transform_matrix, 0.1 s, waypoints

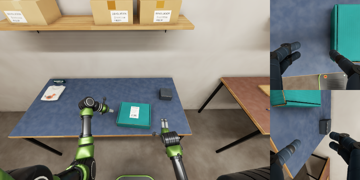R 475 -204 165, 87 -8 -49, 49 -1 87, 60, tips 0 -39 146, 12 38 146, -12 38 147. L 587 225 176, 41 -1 -91, -17 -98 -7, 60, tips 0 39 146, 12 -38 147, -12 -38 147. Base. Head 0 48. Camera 111 0 953, 67 0 -74, 0 -100 0
right matrix: 0.073 0.492 0.868 0.475 0.997 -0.011 -0.077 -0.204 -0.029 0.871 -0.491 0.165; gripper: 0.060; thumb: 0.000 -0.039 0.146; index: 0.012 0.038 0.146; middle: -0.012 0.038 0.147
left matrix: 0.897 -0.170 0.408 0.587 -0.182 -0.983 -0.010 0.225 0.402 -0.065 -0.913 0.176; gripper: 0.060; thumb: 0.000 0.039 0.146; index: 0.012 -0.038 0.147; middle: -0.012 -0.038 0.147
base: 0.000 0.000 0.000
head: 0.001 0.837

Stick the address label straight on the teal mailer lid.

right matrix: 0.082 0.474 0.877 0.479 0.996 -0.015 -0.084 -0.235 -0.026 0.881 -0.473 0.175; gripper: 0.059; thumb: 0.000 -0.039 0.145; middle: -0.012 0.038 0.146
left matrix: 0.897 -0.170 0.407 0.587 -0.181 -0.983 -0.010 0.225 0.402 -0.065 -0.913 0.176; gripper: 0.061; thumb: 0.000 0.040 0.146
head: 0.001 0.841
